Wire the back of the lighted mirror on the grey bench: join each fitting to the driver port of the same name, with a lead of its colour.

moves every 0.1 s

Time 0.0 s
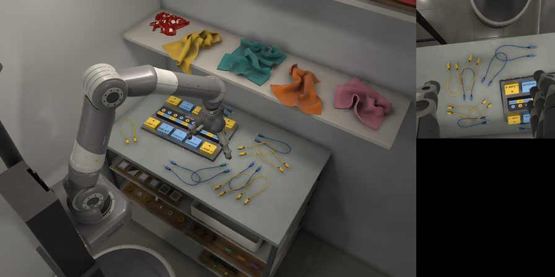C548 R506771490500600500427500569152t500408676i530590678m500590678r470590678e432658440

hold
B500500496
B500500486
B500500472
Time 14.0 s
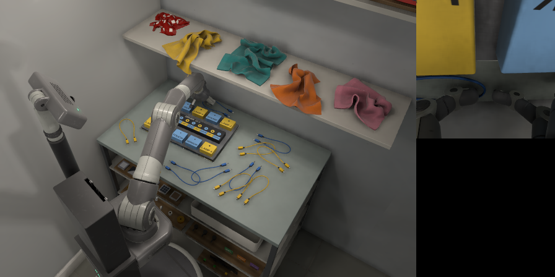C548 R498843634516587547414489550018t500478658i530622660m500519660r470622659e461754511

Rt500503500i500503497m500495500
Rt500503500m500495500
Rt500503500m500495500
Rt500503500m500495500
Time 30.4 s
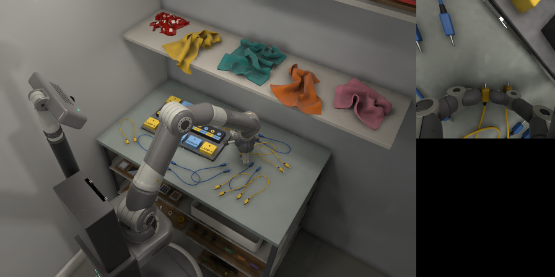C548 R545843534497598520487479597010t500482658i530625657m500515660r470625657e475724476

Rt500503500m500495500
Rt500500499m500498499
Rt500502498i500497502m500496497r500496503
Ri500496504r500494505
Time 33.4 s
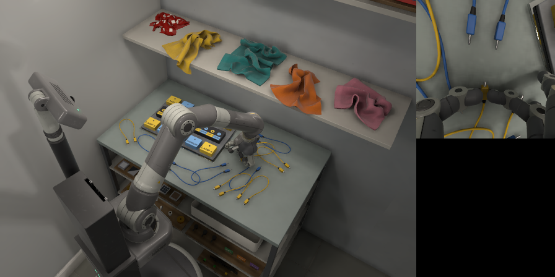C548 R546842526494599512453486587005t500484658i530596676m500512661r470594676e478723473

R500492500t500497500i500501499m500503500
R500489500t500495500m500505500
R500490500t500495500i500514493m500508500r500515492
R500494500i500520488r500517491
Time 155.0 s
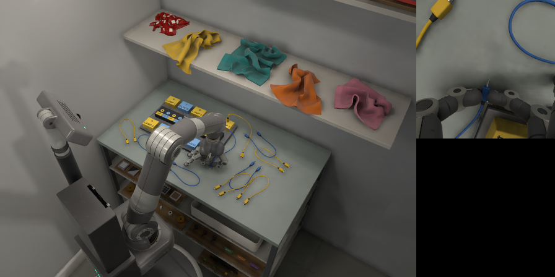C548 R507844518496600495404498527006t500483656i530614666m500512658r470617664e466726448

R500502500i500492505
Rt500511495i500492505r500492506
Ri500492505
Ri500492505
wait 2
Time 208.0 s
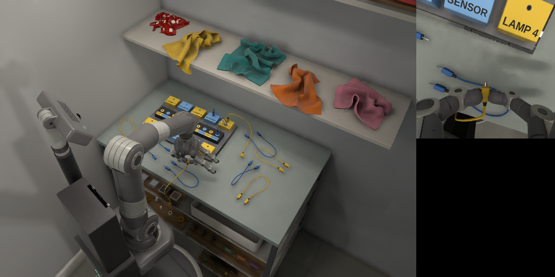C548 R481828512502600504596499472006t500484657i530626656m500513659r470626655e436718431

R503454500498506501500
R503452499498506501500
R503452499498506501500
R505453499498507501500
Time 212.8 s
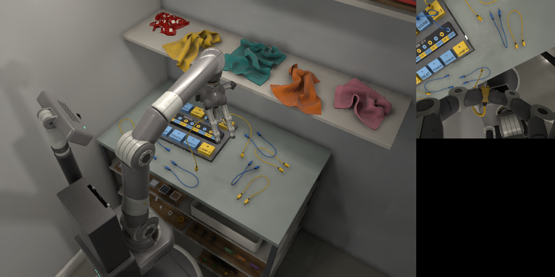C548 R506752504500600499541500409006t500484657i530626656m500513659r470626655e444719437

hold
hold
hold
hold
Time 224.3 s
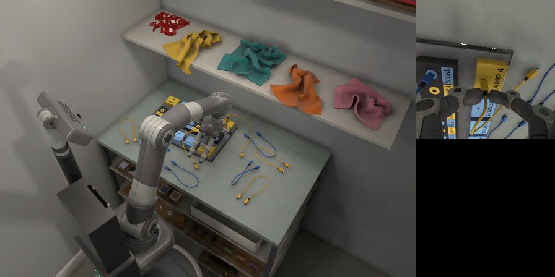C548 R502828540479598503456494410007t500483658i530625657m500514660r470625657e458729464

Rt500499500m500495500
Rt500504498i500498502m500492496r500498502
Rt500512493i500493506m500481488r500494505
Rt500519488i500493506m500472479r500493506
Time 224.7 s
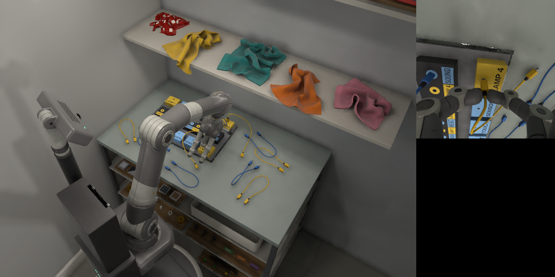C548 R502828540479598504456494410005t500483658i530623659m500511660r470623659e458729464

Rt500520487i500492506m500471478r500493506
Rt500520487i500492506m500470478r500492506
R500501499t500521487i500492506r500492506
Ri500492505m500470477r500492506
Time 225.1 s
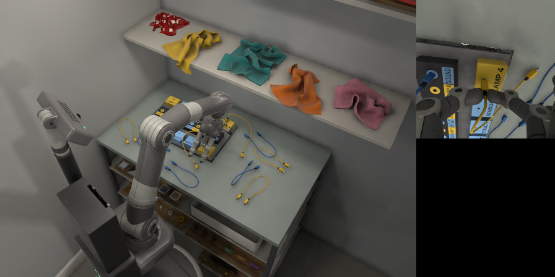C548 R502828540479598504456494410005t500484658i530614665m500512661r470615665e458729464

Ri500492505m500469477r500492505
Rt500521486i500492505
Ri500492505r500497502
R501501500i500492504r500496502
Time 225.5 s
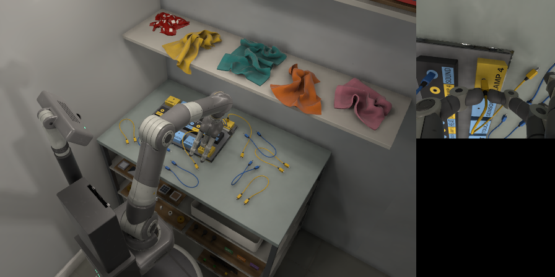C548 R502828540479598504456494410004t500484659i530603672m500512661r470606671e458729464

R502501500
R502503500
R501506499i500496502m500468476r500497502
R501509499r500496502
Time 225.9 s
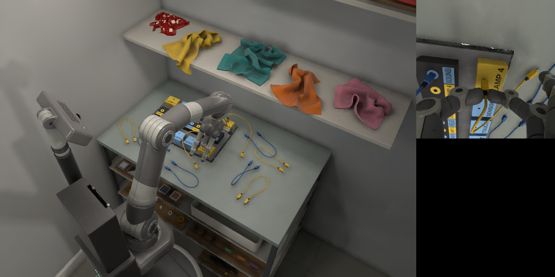C548 R502828540479598504456494410004t500484659i530597675m500512661r470602673e458729465

R501511500
R501513500i500499500r500499500
R500513500r500499500
R499514499r500498501
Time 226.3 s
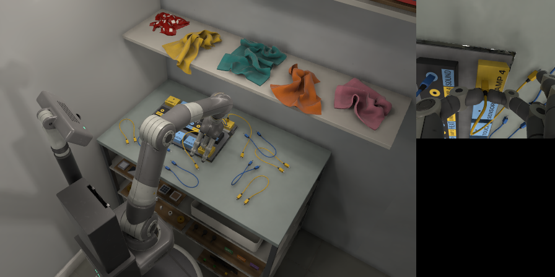C548 R503829540479598504456494410005t500484658i530594676m500512661r470598675e459729465

R499516499
R499517499r500497501
hold
R499516499499500501500
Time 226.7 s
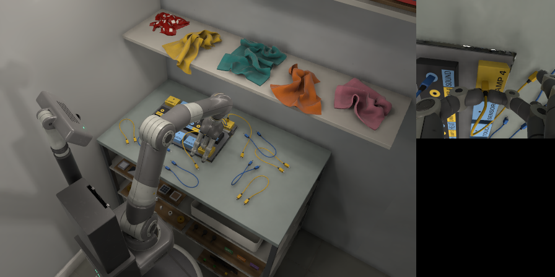C548 R503829540479598505456495410005t500484657i530594676m500513660r470595676e459729465

hold
Rt500519489m500470481
R499510500t500509496m500485493
R500502500t500499500m500499500
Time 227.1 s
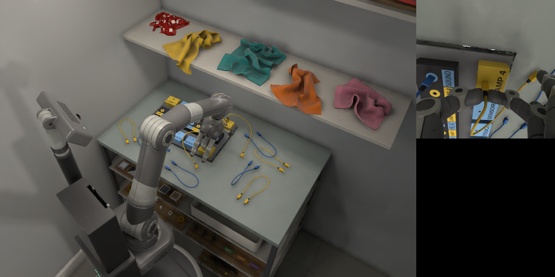C548 R503829540479598504456495410005t500484658i530594676m500513660r470595676e459729465

R502498499500500502500t500498500m500501500
R506496497501500504500t500497500m500503500
R513494493503499506500t500495500m500505500
R518493488504496508500t500495500i500513494m500506500r500512494
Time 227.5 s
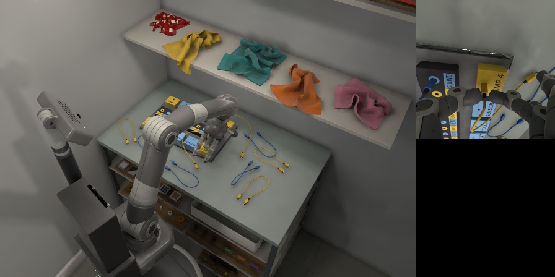C548 R506827538472596507458494410012t500481658i530595676m500516660r470595676e461730465

R520495480502489506500i500520489m500505500r500517491
R520499474500481503500i500520488r500517490
R520502470500473500500i500515489r500516489
R520503467499467497500i500512491r500514489
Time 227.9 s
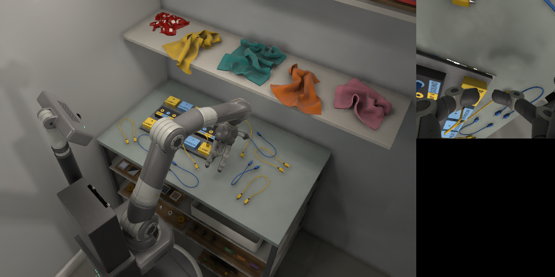C548 R515827525468595498490494401018t500478657i530618663m500520660r470616664e467731464

R516502469500465495500i500508493r500511492
R511500475501465494500i500505496r500506495
R507497480502465494500
R503494485503464494500r500501499
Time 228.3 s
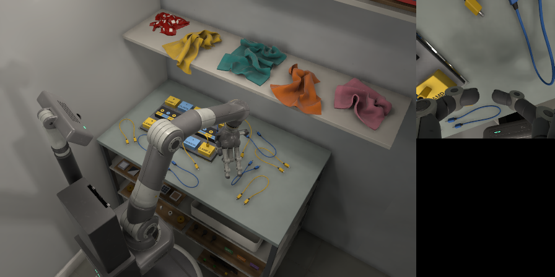C548 R520827515482597486543495410019t500478658i530625657m500520660r470624657e466729460

R502492488504465494500
R501491488505465495500
R501492488506465496500
R501492489506465497500
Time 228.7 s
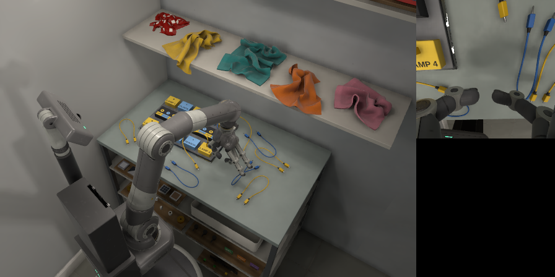C548 R520823510495599488580497440019t500478658i530625657m500520660r470625657e458724451

R500491490506466498500
R500490492506466499500
R499487495505465500500
R499486498504465501500
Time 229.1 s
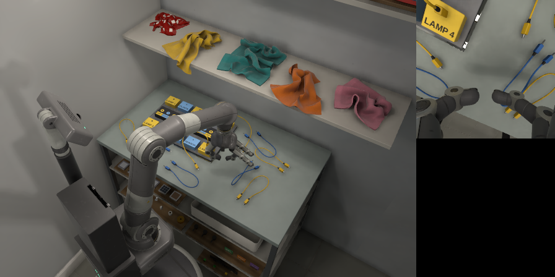C548 R520818507501600497600498496019t500478658i530625657m500520660r470625657e452721443

R498485499503465501500
R498484500503465501500
R498484500503465502500
R498485500502465502500
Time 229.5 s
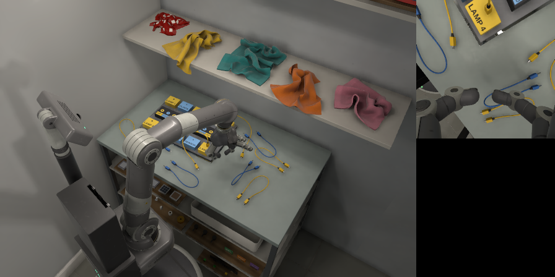C548 R519811507500600502587499549019t500478658i530625657m500520660r470625657e449720440

R498486500502465502500
R496487501502465502500
R494489503502465502500
R492492505501465502500
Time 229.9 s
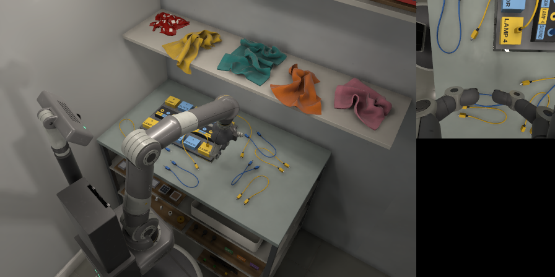C548 R517805508496600504550499587019t500478658i530625657m500520660r470625657e449720439

R491494506501465501500
R490495507501465501500
R489495507501465501500
R488497507501465502500
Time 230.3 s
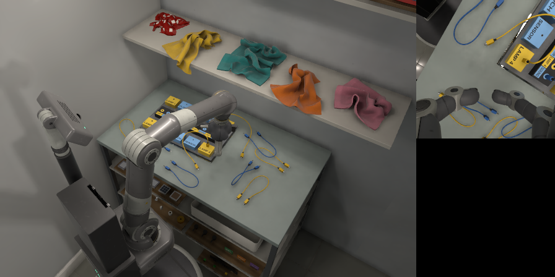C548 R513803510493600503504498600019t500478658i530625657m500520660r470625657e449720439

R487502507501465502500
R485507507500465502500
R482512506499464503500
R480516506499465503500
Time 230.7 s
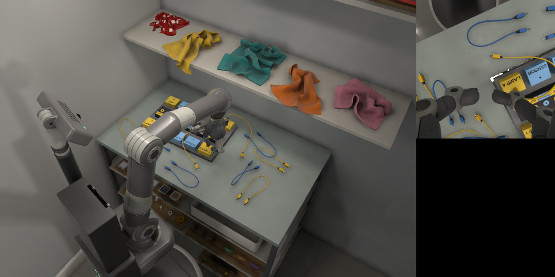C548 R505807514489599497445496584019t500478658i530625657m500520660r470625657e450721441

R480519506498465502500
R480519505498465502500
R481520505498465502500
R482521505498465501500
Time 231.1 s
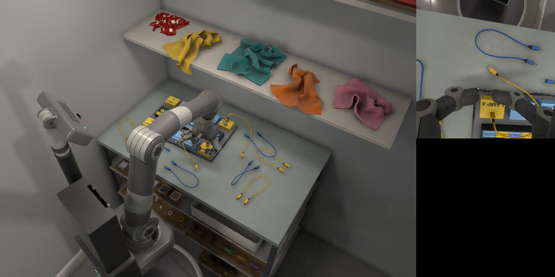C548 R497816516490599488410496543019t500478658i530625657m500520660r470625657e451721444

R484524505498465500500
R486526504499465500500
R487527503500467500500
R489527502500471500500
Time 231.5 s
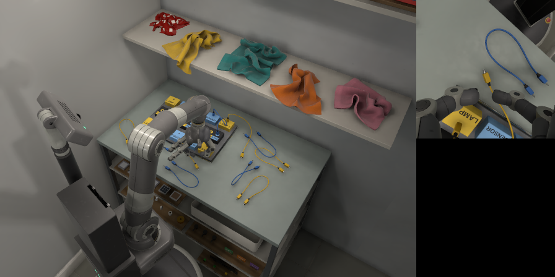C548 R490828518498599483400497492019t500478658i530625657m500520660r470625657e452722447

R492523502500478500500
R495517501500487500500
R497510500500494500500
hold
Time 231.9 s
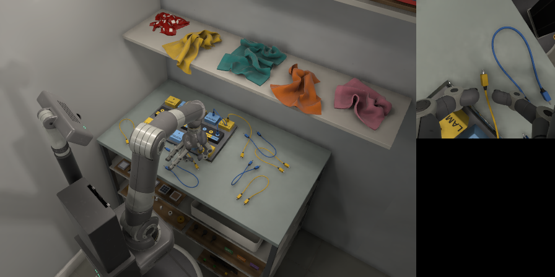C548 R489834518501598482404496474019t500478658i530625657m500520660r470625657e452722449

hold
R500505498501500500500
R501511497502499501500
R501516496502498501500
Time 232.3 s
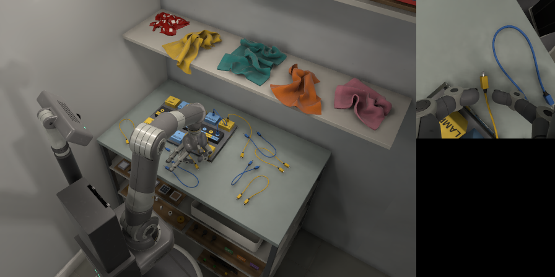C548 R489837517501599484404496473019t500478658i530625657m500520660r470625657e453722449

R501518496502498500500
R500516497
R500513498
R500507499
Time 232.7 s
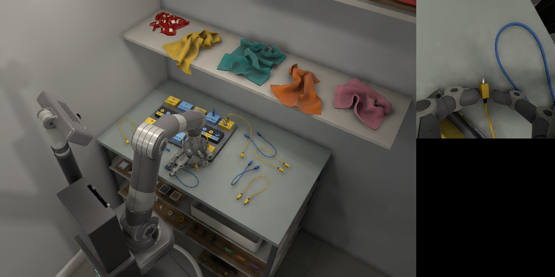C548 R489844516501599485404497471019t500478658i530625657m500520660r470626655e454723450

hold
Rr500497503
R500501500
Rt500504500m500496500
R500502499t500505500m500495500
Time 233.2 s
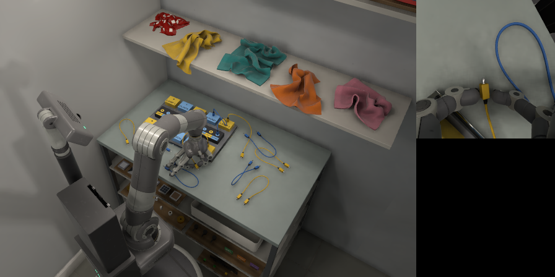C548 R489844516500599485404495471016t500479658i530625657m500518660r470627654e455723450

Rm500495500
Rt500504500m500495500
Rt500501499m500496498
Rt500506496i500497503m500488493r500493506
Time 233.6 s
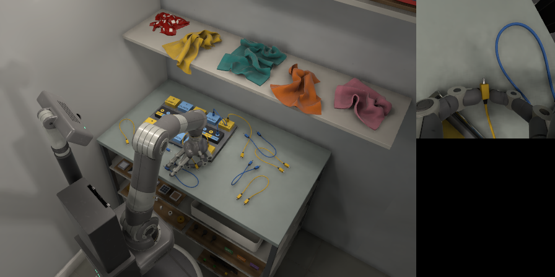C548 R489844516500599486404495472010t500482658i530625657m500515660r470627654e455723450

Rt500510493i500493506m500481488
Rt500512493i500491508m500481489
Rt500513493i500492506m500482490r500493506
Rt500513493i500492506
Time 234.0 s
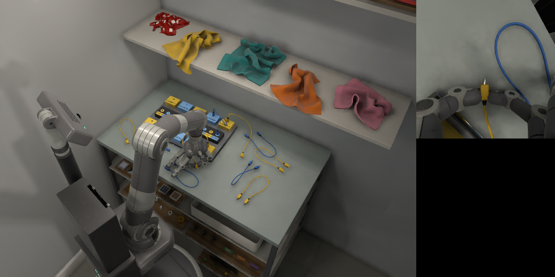C548 R489844516499599485404495472006t500483657i530613667m500512658r470626655e455723450

Ri500493505m500482491r500493506
Rm500481490
hold
Rt500513493i500505496m500480489r500501500
Rm500487494
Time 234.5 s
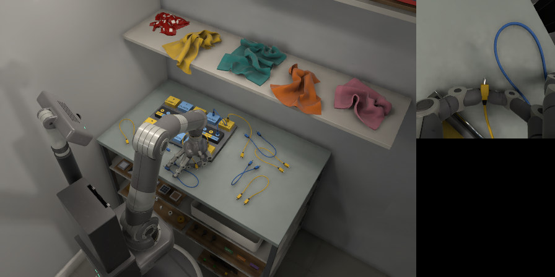C548 R489844516499599485404495472006t500483657i530609670m500512658r470627655e455723450

hold
Ri500505496r500498502
Rm500486493r500497503
Ri500505496r500496504
Rm500489495r500497503
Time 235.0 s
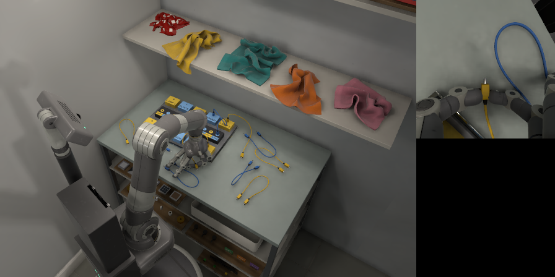C548 R489844516499599485404495472006t500484657i530609669m500513659r470627655e455723450

hold
hold
hold
R500498499
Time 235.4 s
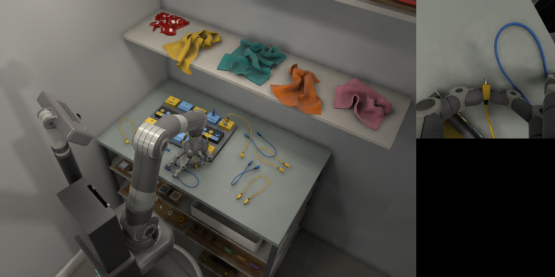C548 R489844516499599485404495472007t500485657i530609669m500515659r470627655e455723450

R500494500501500498500
R499488501501501498500r500501499
R498481504501503499500i500505496
R495473510502510500500r500501498
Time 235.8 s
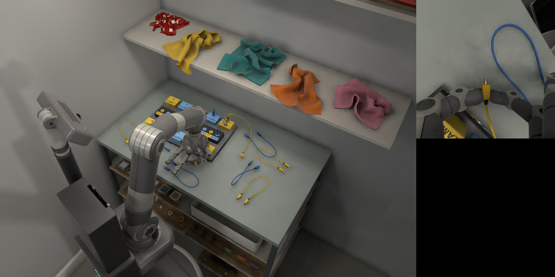C548 R488838517500599487403497476007t500485657i530609670m500515659r470627655e452722448

R492469517503518501500
R489468526506525502500i500505496r500499501
R487470533509530502500
R488475537511532500500
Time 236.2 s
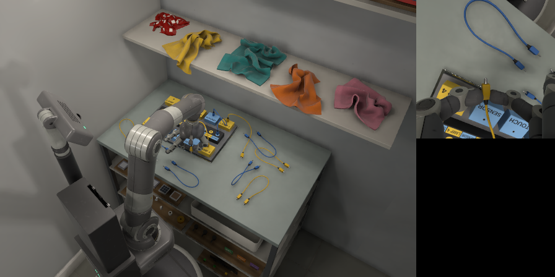C548 R483824530495600499401495516007t500485657i530608670m500515659r470626655e449721446

R490481539513532497500
R496487537515530495500
R501489534516528493500
R507493529516526491500
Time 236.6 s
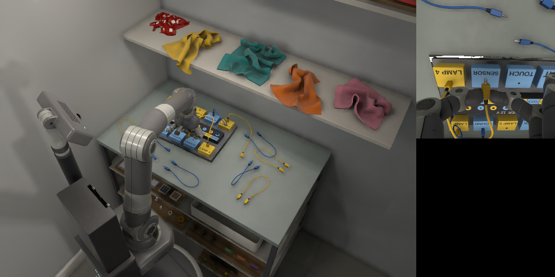C548 R483818546509598520418496557007t500485657i530608670m500515659r470626656e446721444

R512495525516523489500
R514497522515520488500
R515498519513518488500e492500503
R516500517511517488500e492501509
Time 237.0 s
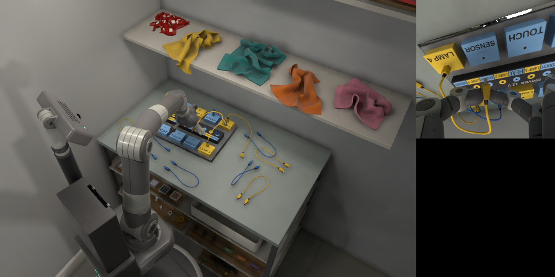C548 R489817555532590531438495578007t500485657i530608670m500515659r470626656e443720444

R518502518511517486500e493502513
R521505516511517484500e494504518
R522508513510515484500e493505523
R524510512509514483500e491507529
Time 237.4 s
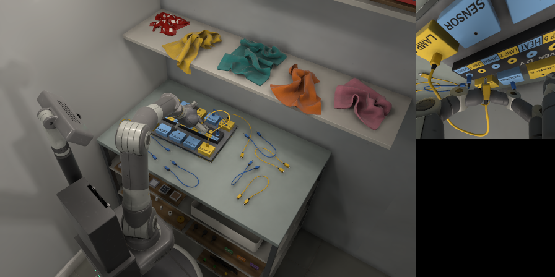C548 R499818562558575532458493591007t500485657i530608670m500515659r470626656e440722452

R528515512508514481500e491512539
R529520512507513481500
R522518508504509486500
R513514504502504492500
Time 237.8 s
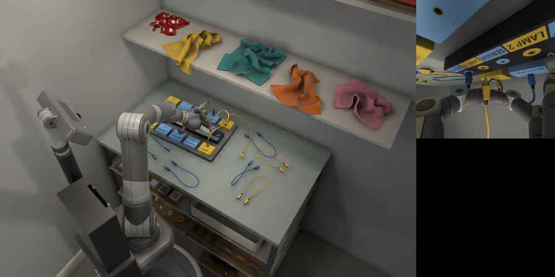C548 R510825566578558526473493596007t500485657i530608670m500515659r470626656e437728469

R506507501501501496500
R502503500
hold
hold
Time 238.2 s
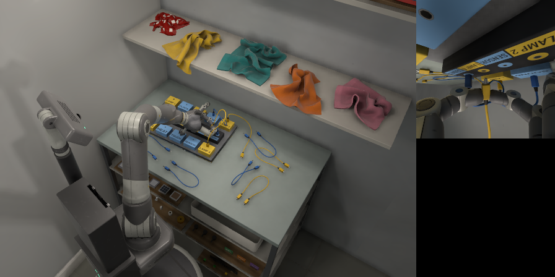C548 R511827566579556526473493596007t500485657i530608670m500515659r470626656e437729471

R500505498500500499500
R500509497
R501507498500500499500
hold
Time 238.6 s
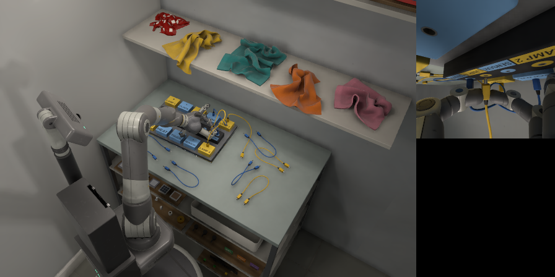C548 R511829565580555526473493596007t500485657i530609670m500515659r470626656e437729472

R500502500i500505496
hold
Ri500503498
R501503501
R502505501
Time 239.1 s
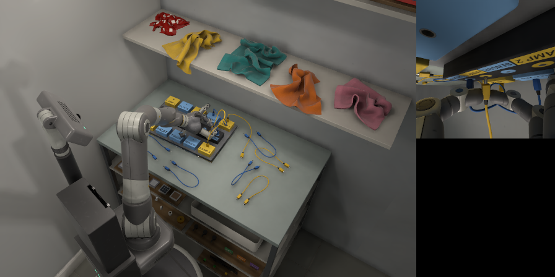C548 R512829565579554527473492596007t500485657i530610669m500515659r470626656e437729472

R502506501i500503498
R500506501i500503498
R498506501i500503498
R495505501
